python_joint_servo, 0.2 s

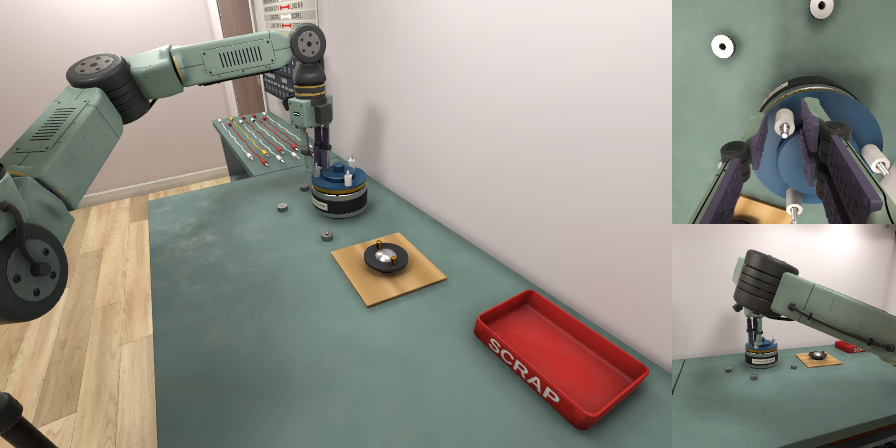R joints -52 111 86 82 70 96 -123, 781 86 117, 0 0 -100, 100 3 0, 27. Torso joints 584. Base. Camera 319 -465 403, 58 61 -54, 71 -70 -4
arm.servo_j([-0.912, 1.929, 1.505, 1.428, 1.220, 1.683, -2.152])
arm.gripper.move(0.027)
torso.move(0.584)
base.move(0.000, 0.000, 0.000)

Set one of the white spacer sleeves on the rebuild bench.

arm.gripper.move(0.010)
